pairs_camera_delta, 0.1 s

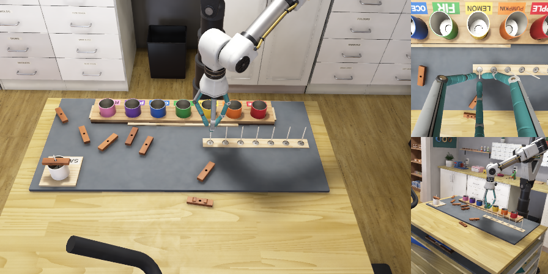R 18 -38 1227, -4 69 72, 88 37 -31, 15, tips 0 -15 199, 12 7 200, -12 7 200. Base. Camera 1818, 3 -69 -72

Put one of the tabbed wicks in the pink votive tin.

position x=+0 y=+12 z=+12 grip=-7 thumb thumb_x=+0 thumb_y=+5 thumb_z=+0 index index_x=-4 index_y=-2 index_z=+0 middle middle_x=+4 middle_y=-2 middle_z=+0 | base forward=+0 left=+0 turn_left=+0.0
